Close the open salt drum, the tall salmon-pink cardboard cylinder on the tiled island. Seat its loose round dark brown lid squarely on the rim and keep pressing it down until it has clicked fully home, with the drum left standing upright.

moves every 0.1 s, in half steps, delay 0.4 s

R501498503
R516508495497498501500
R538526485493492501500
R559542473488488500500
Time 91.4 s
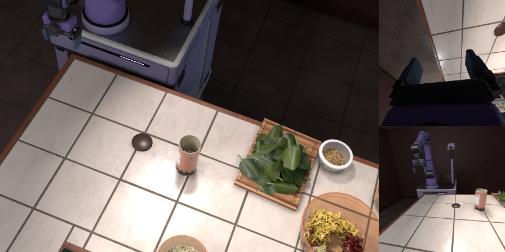C555 R424834558500600500593500464094e447730645

R572548467484484500500
R578552464479480500500
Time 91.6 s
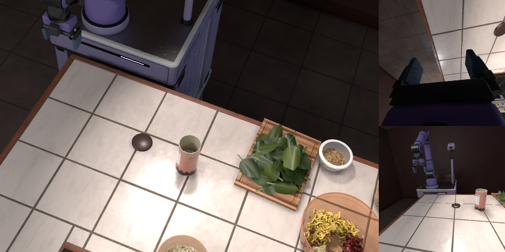C555 R424834558500600500593500464094e447730645

R577552465477478501500
R577554465474476501500
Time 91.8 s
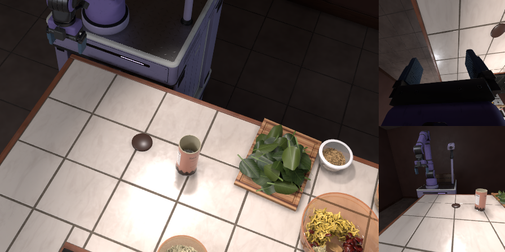C555 R430838556500600497595499468094e447730644

R578554464474476501500
R575550464475476500500
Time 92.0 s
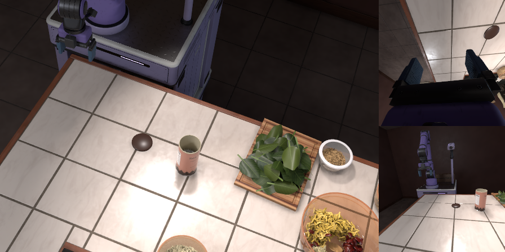C555 R438844552501600490597497474094e447731640

R577550465475474500500
R572550467477476501500
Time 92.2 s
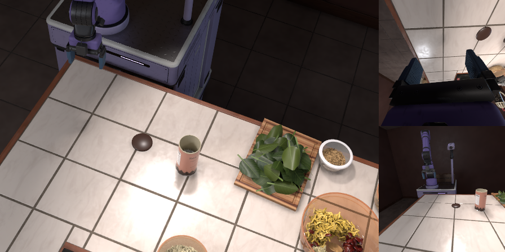C555 R446850548501598482598496483094e447731636

R564546467478480502500
R562548468479480500500
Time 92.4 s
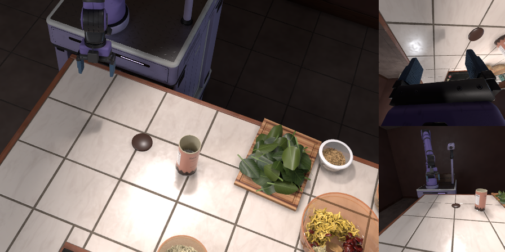C555 R454856544503596473600495492094e447732631

R561550466479480500500
R563558462478480502500
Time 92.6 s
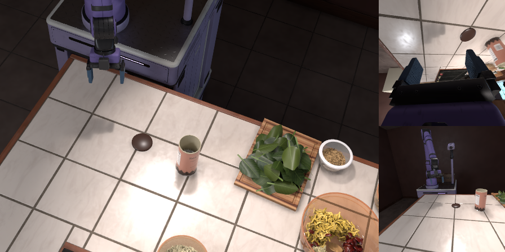C555 R462861540506594465600495502094e448733624

R561562461479480500500
R556566458482482499500
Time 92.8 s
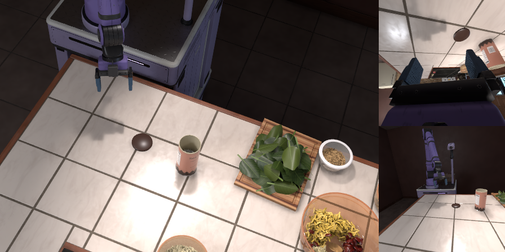C555 R469867536508591458599496510094e452735617

R548570456488488500500
R541568456493494501500
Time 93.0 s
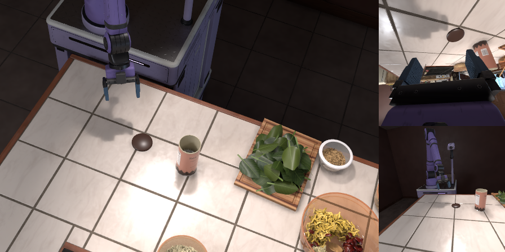C555 R476873532512587452598497518094e458738610

R527554465496498500500
R513536477
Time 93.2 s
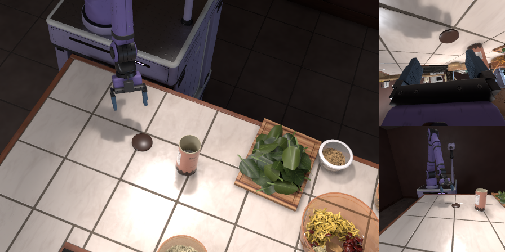C555 R482880527515584447597498525094e465743601

R505518491
R501504498
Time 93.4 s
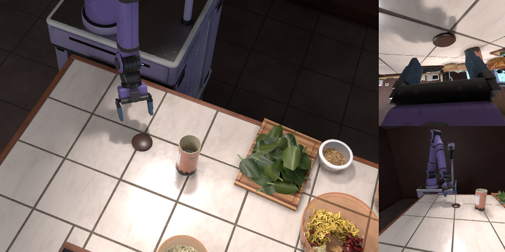C555 R487888522517582445596500529094e471749592

hold
R499498502
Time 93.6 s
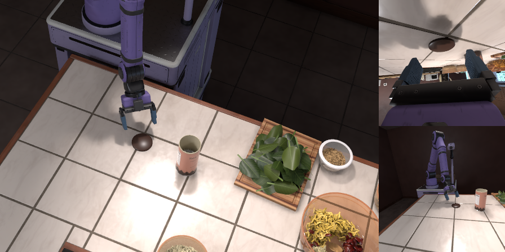C555 R490894518517581444596500530094e476755585

hold
hold
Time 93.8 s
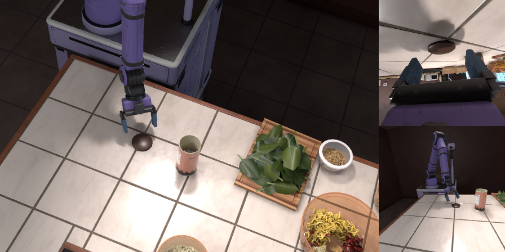C555 R490895518517581444596500529094e477757583

hold
hold
R501496503
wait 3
R503506486
